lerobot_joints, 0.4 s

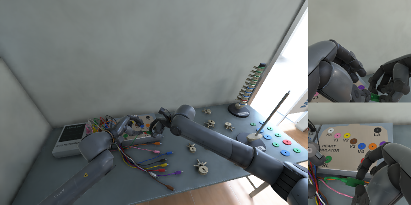R joints 42 41 -52 106 59 -58 74, 554 31 147, -34 60 -72, 93 11 -35, 0, tips 17 35 107, 25 58 109, 6 45 63, -14 43 57. L joints 1 42 -30 130 9 -37 73, 534 80 216, 32 -67 -67, -93 -10 -34, 23, tips 17 -27 124, 25 -66 125, 6 -66 125, -13 -40 67. Torso joints 620. Base. Camera 137 3 668, 80 2 -61, 3 -100 0
{"right_j1.pos": 42.4, "right_j2.pos": 41.0, "right_j3.pos": -52.1, "right_j4.pos": 106.0, "right_j5.pos": 59.3, "right_j6.pos": -57.6, "right_j7.pos": 74.3, "right_grip.pos": 0, "right_thumb_x.pos": 17.2, "right_thumb_y.pos": 34.7, "right_thumb_z.pos": 107.1, "right_index_x.pos": 25.0, "right_index_y.pos": 58.2, "right_index_z.pos": 108.6, "right_middle_x.pos": 5.6, "right_middle_y.pos": 44.9, "right_middle_z.pos": 63.0, "right_ring_x.pos": -13.6, "right_ring_y.pos": 43.2, "right_ring_z.pos": 56.6, "left_j1.pos": 0.9, "left_j2.pos": 41.7, "left_j3.pos": -30.1, "left_j4.pos": 129.7, "left_j5.pos": 8.5, "left_j6.pos": -37.1, "left_j7.pos": 73.3, "left_grip.pos": 24, "left_thumb_x.pos": 16.5, "left_thumb_y.pos": -26.9, "left_thumb_z.pos": 123.7, "left_index_x.pos": 25.3, "left_index_y.pos": -66.5, "left_index_z.pos": 124.5, "left_middle_x.pos": 5.6, "left_middle_y.pos": -66.3, "left_middle_z.pos": 124.8, "left_ring_x.pos": -13.1, "left_ring_y.pos": -40.2, "left_ring_z.pos": 67.1, "t1.pos": 619.6, "forward.pos": 0.0, "left.pos": 0.0, "turn_left.pos": 0.0}

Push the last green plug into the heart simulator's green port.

{"right_j1.pos": 42.4, "right_j2.pos": 41.1, "right_j3.pos": -52.1, "right_j4.pos": 105.9, "right_j5.pos": 59.3, "right_j6.pos": -57.6, "right_j7.pos": 74.2, "right_grip.pos": 0, "right_thumb_x.pos": 18.2, "right_thumb_y.pos": 38.7, "right_thumb_z.pos": 105.6, "right_index_x.pos": 25.0, "right_index_y.pos": 53.4, "right_index_z.pos": 105.8, "right_middle_x.pos": 5.6, "right_middle_y.pos": 44.4, "right_middle_z.pos": 63.3, "right_ring_x.pos": -13.4, "right_ring_y.pos": 42.8, "right_ring_z.pos": 57.0, "left_j1.pos": -0.9, "left_j2.pos": 40.0, "left_j3.pos": -30.0, "left_j4.pos": 126.2, "left_j5.pos": 10.4, "left_j6.pos": -29.5, "left_j7.pos": 72.9, "left_grip.pos": 24, "left_thumb_x.pos": 16.4, "left_thumb_y.pos": -27.0, "left_thumb_z.pos": 123.0, "left_index_x.pos": 25.1, "left_index_y.pos": -66.7, "left_index_z.pos": 124.6, "left_middle_x.pos": 5.6, "left_middle_y.pos": -66.6, "left_middle_z.pos": 124.1, "left_ring_x.pos": -13.1, "left_ring_y.pos": -40.2, "left_ring_z.pos": 67.4, "t1.pos": 619.6, "forward.pos": 0.0, "left.pos": 0.0, "turn_left.pos": 0.0}
